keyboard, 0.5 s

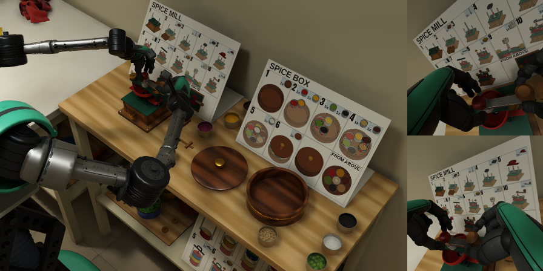R -132 1051 1228, -66 47 58, 66 0 75, 11, tips 16 28 124, 16 63 125, 7 45 63, -10 43 56, -22 42 51. L -197 1054 1288, 0 100 1, -40 1 -92, 34, tips 16 -22 125, 24 -71 126, 6 -71 125, -10 -40 66, -21 -39 59. Base. Camera 1231, 0 72 69, 100 0 0

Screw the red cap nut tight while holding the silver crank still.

R> x11 L> w1 x30 thumb -1 -18 -3 index -1 11 -2 middle 1 9 -1 little 1 -1 0
